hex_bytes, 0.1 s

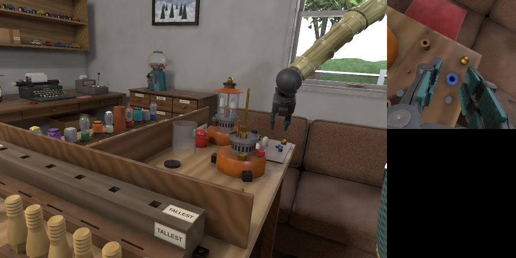R 375 242 1042, 16 81 57, 96 0 -27, 39. Camera 358, 1 27 96, 100 -5 0

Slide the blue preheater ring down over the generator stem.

7D08438F1800800800A65
